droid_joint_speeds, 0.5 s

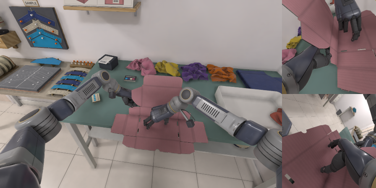R joints 21 69 -86 59 107 -63 -87, 549 -7 826, 20 9 -98, -34 94 2, 84, tips 15 -2 125, 24 95 126, 6 99 125, -10 40 66, -21 39 60. L joints 27 70 -74 42 100 -67 -55, 630 147 840, -11 -7 -99, -47 88 -1, 0, tips 33 -78 94, 29 -109 122, 5 -40 64, -10 -37 58, -22 -38 55. Torso joints 551. Base. Head 8 42. Camera 119 14 1419, 73 10 -67, 14 -99 0

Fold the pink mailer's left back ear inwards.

[0.34, -0.03, -0.17, 0.24, -0.22, 0.36, 0.56, 0.13, -0.001, 0.001, -0.002, 0.000, 0.001, -0.002, 0.000, -0.002, 0.001, 0.000, 0.000, 0.000, 0.000, 0.000, 0.000, 0.20, 0.00, -0.14, 0.31, -0.25, 0.18, 0.53, 1.00, 0.000, 0.000, 0.000, 0.000, 0.000, 0.000, 0.000, 0.000, 0.000, 0.000, 0.000, 0.000, 0.000, 0.000, 0.000, -0.001, 0.000, 0.000, 0.000, 0.00, 0.00]
